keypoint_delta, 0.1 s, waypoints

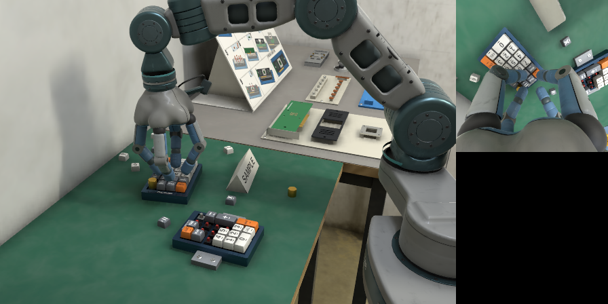R -101 461 831, 10 99 -4, -13 -3 -99, 32, tips 0 -26 157, 25 0 157, 0 25 157, -26 0 158. Base. Camera 530, 1 46 89, 100 -1 0

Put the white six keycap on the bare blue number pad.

R452501563478500500495501508t500501500i500500500m500500500r500500500 B500500500
